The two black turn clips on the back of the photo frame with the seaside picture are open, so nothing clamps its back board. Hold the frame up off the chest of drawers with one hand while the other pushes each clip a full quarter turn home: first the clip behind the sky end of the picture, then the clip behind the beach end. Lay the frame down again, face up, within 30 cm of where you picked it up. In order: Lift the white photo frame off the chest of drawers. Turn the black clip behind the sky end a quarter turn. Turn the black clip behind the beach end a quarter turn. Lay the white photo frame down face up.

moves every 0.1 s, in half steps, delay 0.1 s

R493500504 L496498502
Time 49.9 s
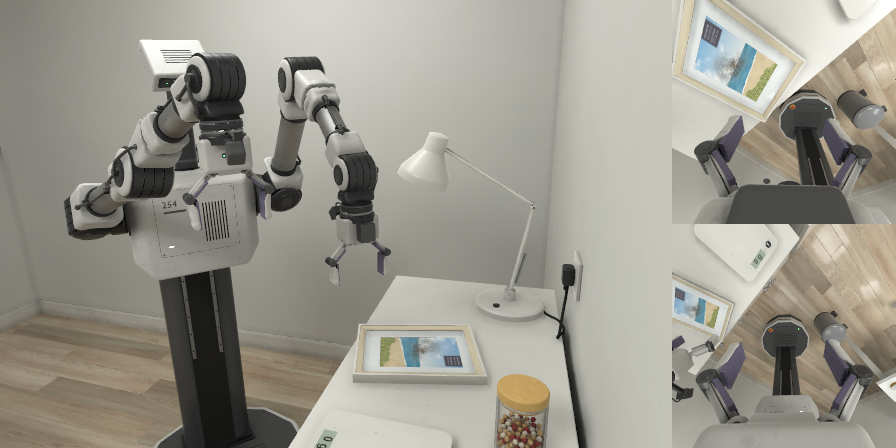C516 R455551429500600500409500457096e404536475 L505596476500600500409500458096e477496535

hold
R494496506e500494500
R494492506e499492498 L498500501
R494486506e499486498 L498500501e506496486
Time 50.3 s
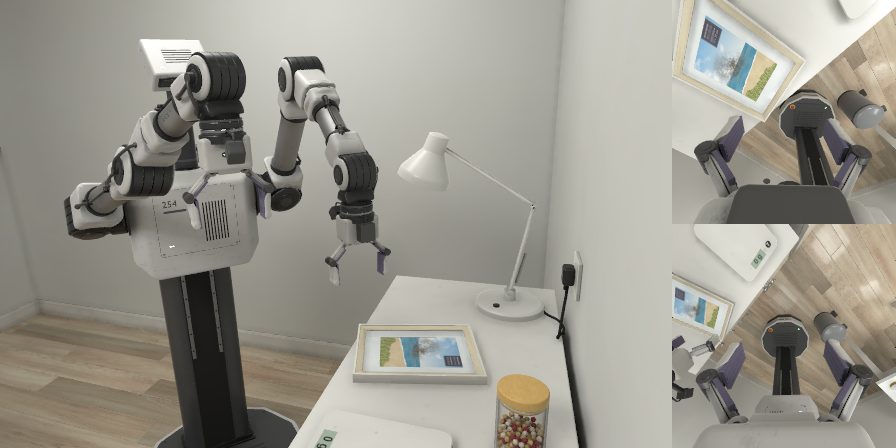C516 R455550429500600500409500457096e404535475 L505596476500600500409500458096e477496535

R493480504e499478498 Le508494485
R493474504e500472500 Le507490483
R493470504e498468501 Le508488482
R496468505e500464500 Le509486479
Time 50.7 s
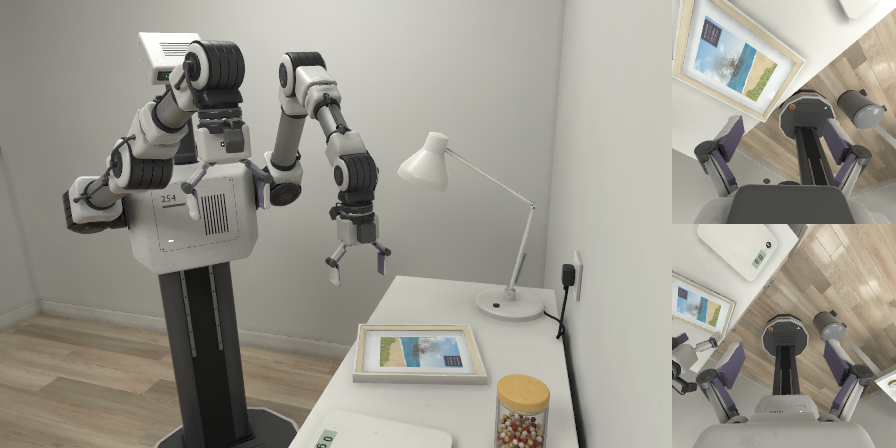C516 R455546429500600500409500457096e404532475 L505597476500600500409500458096e478494533

R496464505e500462500 Le510484476
R494460506e500458500 Le512482476
R493458504e497456499 Le512482476
R493456504e498452501 L496500502e511482474
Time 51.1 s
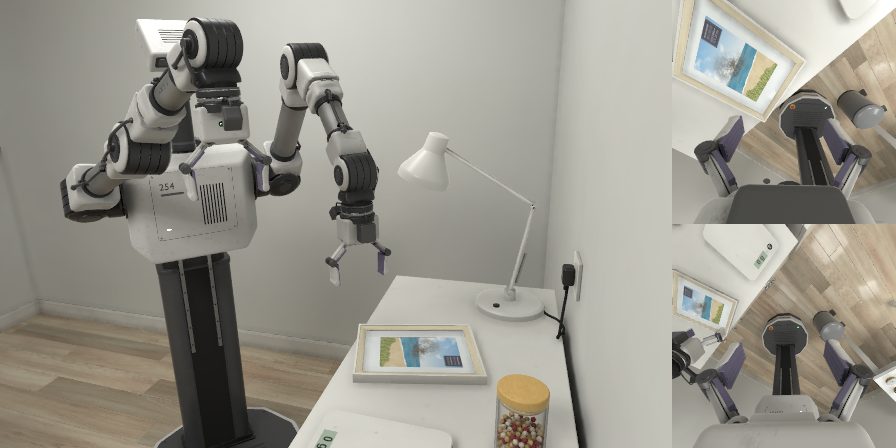C516 R456539430500600500409500457096e404525475 L505597476500600500409500458096e480490530

R493452504e498448501 Le511482474
R494452506e498446501 Le513484473
R494452506e497444504 Le513484473
R494452506e496440505 Le511484474
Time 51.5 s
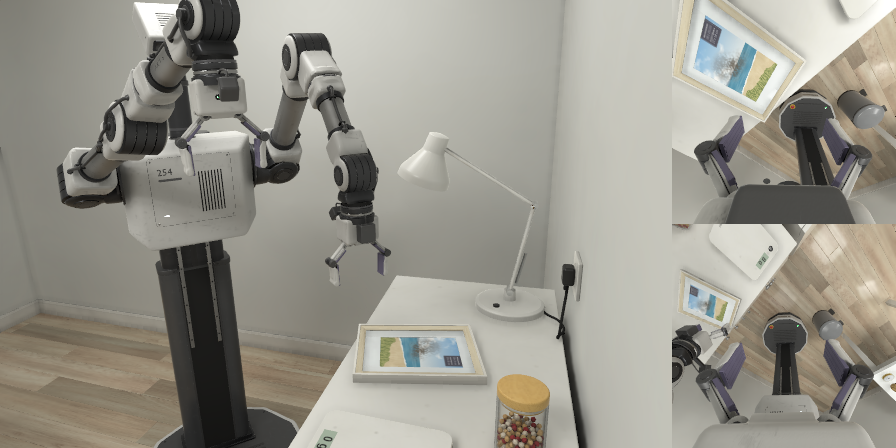C516 R456529429500600500409500457096e404515475 L505597476500600500409500458096e481485526

R493452504e497442504 Le512486476
R493452504e497450499 Le512486476
R493454504e500462496 Le512486476
R494458506e502466495 Le512488476
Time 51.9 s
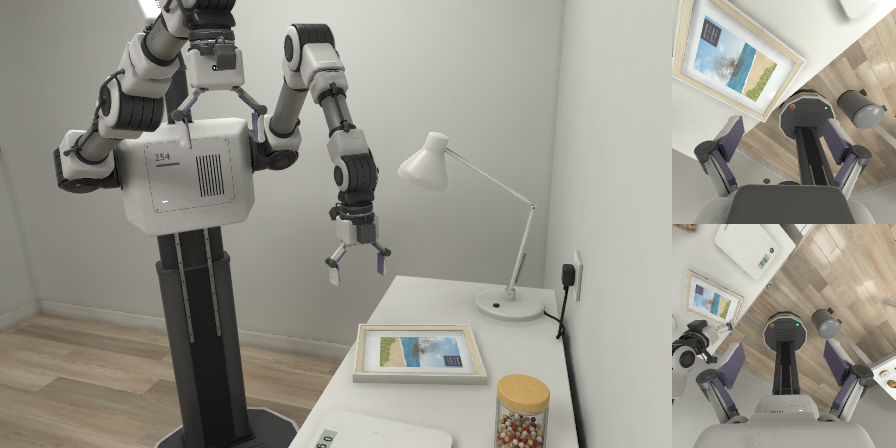C516 R456519429500600500409500457096e404504476 L505597476500600500409500458096e483481522

R494462506e501464497 L498498501e511490478
R492464506e498462501 Le508492482
R491466505e498462501 L498496501e507494483
R491468505e498466501 Le508496485
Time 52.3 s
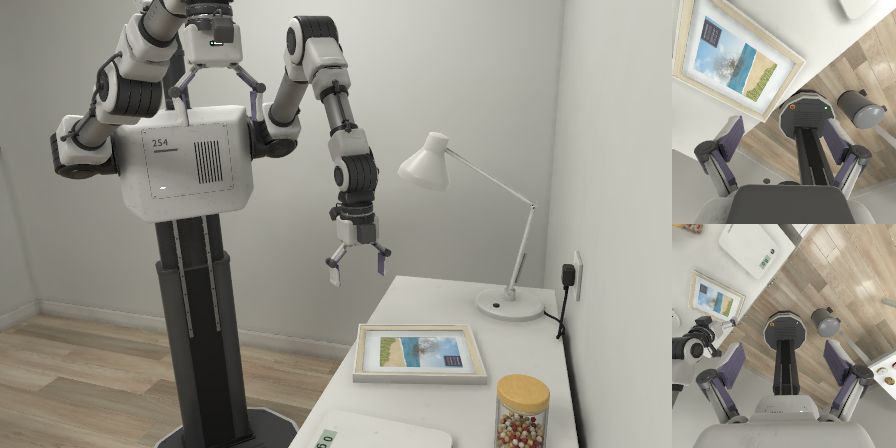C516 R456512429500600500410500457096e404498475 L505597476500600500409500458096e485478518

R491474505e498470501 Le506496486
R492480506e498476501 L496496502e505500488
R494486506e498480501 Le504500491
R494488506e497484504
